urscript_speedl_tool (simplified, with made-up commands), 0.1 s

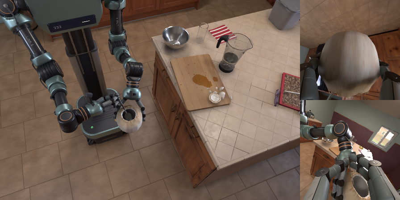R -125 874 542, 78 14 62, 60 -49 -64, 0, tips 0 -10 145, 12 6 146, -12 6 146. L -65 991 501, -7 63 -77, 100 0 -10, 120, tips 0 68 146, 12 -68 147, -12 -70 147. Camera 1234, 3 85 52, 100 -3 0

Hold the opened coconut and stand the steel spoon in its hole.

right: speedl(in_tool([0.000, 0.000, 0.000, 0.00, 0.00, 0.00]), a=5)
right: rq_move(249)
right: set_thumb([0.000, -0.015, 0.002])
right: set_index([0.000, 0.015, 0.003])
right: set_middle([0.000, 0.014, 0.003])
left: speedl(in_tool([0.000, 0.000, 0.000, 0.00, 0.00, 0.00]), a=5)
left: rq_move(41)
left: set_thumb([0.000, 0.000, 0.000])
left: set_index([0.000, 0.000, 0.000])
left: set_middle([0.000, 0.000, 0.000])
